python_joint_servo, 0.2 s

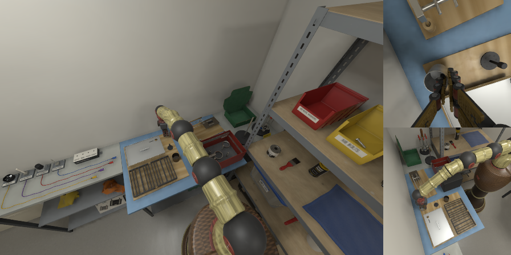R joints -11 85 -8 43 0 59 -70, 848 161 60, -1 0 -100, -99 16 1, 3. Torso joints 412. Base. Camera 58 172 1050, 62 -19 -76, -29 -96 0
arm.servo_j([-0.191, 1.488, -0.132, 0.749, 0.005, 1.036, -1.222])
arm.gripper.move(0.003)
torso.move(0.412)
base.move(0.000, 0.000, 0.000)

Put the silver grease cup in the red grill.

arm.servo_j([-0.191, 1.469, -0.130, 0.764, 0.005, 1.038, -1.222])
arm.gripper.move(0.000)
